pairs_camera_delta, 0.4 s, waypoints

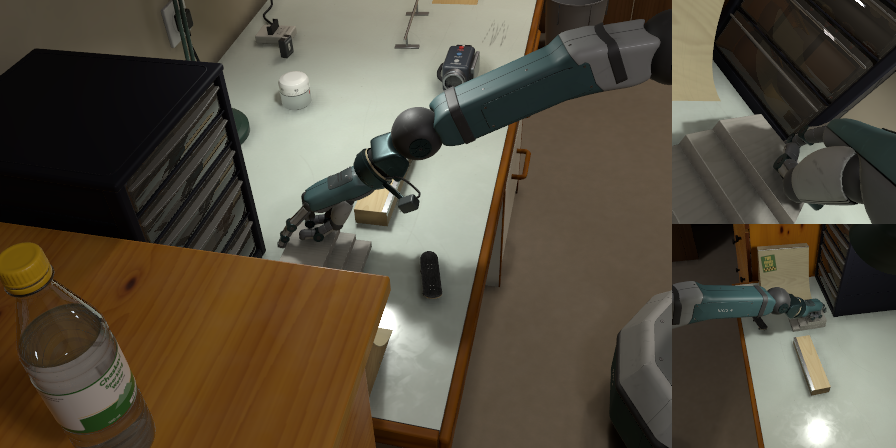R -22 26 1155, -13 75 65, -99 -8 -10, 0, tips 32 78 94, 29 110 122, 6 40 64. Camera 795, -11 -74 -66

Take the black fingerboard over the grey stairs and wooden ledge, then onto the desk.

position x=+39 y=+3 z=-13 rotation rx=-0.1 ry=-0.7 rz=-0.6 thumb thumb_x=+0 thumb_y=-1 thumb_z=+1 index index_x=+0 index_y=+0 index_z=+0 middle middle_x=+0 middle_y=+0 middle_z=+0
